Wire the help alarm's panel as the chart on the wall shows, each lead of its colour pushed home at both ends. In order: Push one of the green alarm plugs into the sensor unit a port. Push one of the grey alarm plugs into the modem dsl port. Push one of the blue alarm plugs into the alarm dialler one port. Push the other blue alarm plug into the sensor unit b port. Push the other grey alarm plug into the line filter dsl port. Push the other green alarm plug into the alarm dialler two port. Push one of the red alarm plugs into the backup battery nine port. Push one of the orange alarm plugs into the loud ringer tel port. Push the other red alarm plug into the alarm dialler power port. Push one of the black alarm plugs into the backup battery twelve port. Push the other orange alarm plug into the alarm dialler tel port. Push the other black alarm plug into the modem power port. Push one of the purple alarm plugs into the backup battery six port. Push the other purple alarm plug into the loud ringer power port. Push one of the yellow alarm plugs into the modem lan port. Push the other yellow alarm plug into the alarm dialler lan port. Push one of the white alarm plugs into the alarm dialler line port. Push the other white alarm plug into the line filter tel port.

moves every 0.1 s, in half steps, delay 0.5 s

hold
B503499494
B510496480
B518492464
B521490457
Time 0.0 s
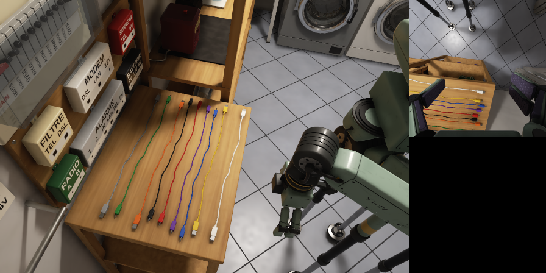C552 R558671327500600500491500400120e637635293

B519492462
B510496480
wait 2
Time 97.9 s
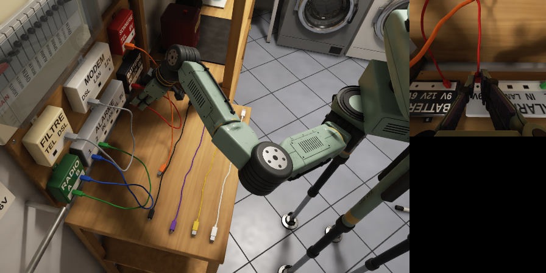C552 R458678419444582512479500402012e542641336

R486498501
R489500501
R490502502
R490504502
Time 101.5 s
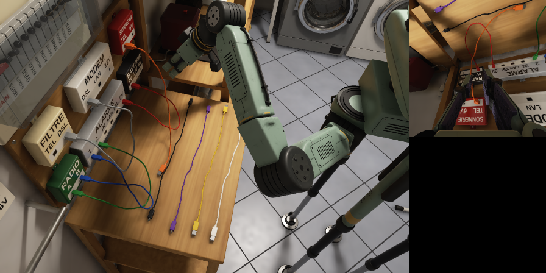C552 R487645422451582531446499416023e549634330

R518618557500566500500e475590536
R516612552500564500500e476578545
R516596547500556500500e477560546
R513574537500546500500e481542542
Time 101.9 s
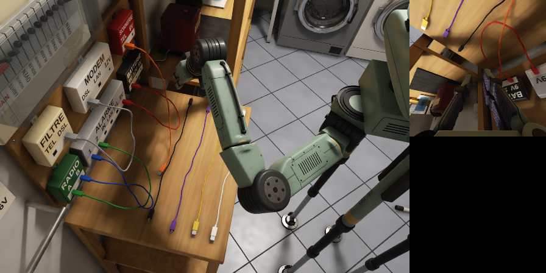C552 R492670435473582550411499454023e544656330

R508548525500532500500e486524530
R503526515500518500500
R501512506
R502504501500502500500
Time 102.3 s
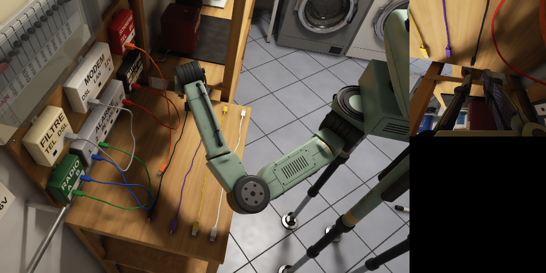C552 R495694447499582557400500499023e538675337

hold
hold
R499510504
R501522508499502502500
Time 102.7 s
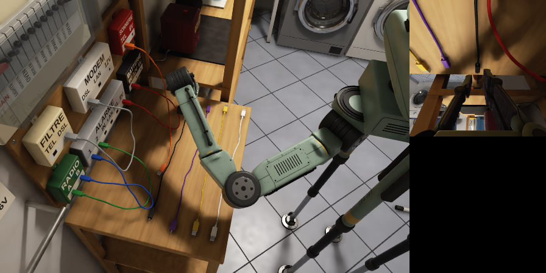C552 R497703452511582556402500519023e535681344

R501532508
R502532507500502500500
R502526504
R502518501
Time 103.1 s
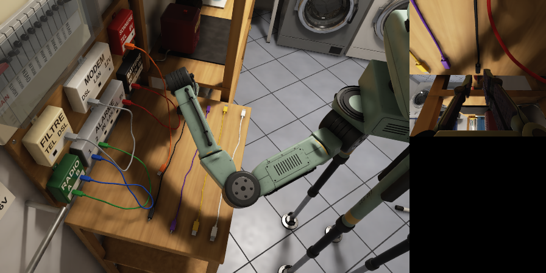C552 R497704452511582556402500520023e535682344

R498508499
R498502499500500500477
hold
hold
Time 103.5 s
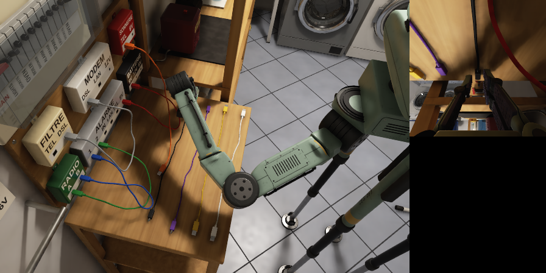C552 R497710453512582556402500521023e535685345

hold
hold
hold
hold
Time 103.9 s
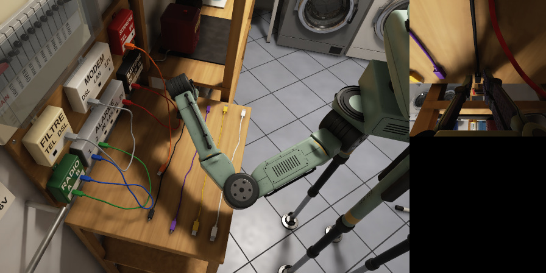C552 R497712453512582556402500521019e536686345

hold
R500498500
R500490497
R500476497
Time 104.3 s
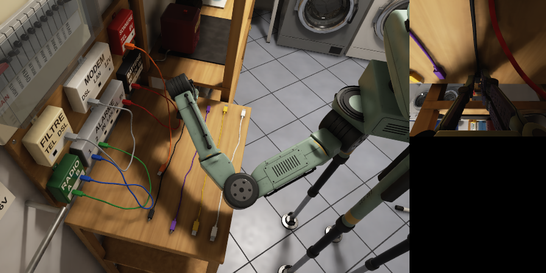C552 R497712453512582556402500521012e536686345

R498454493e494472498
R498436490500494500500e494460495
R496426489500474500500e502452478
R495426491500454500500
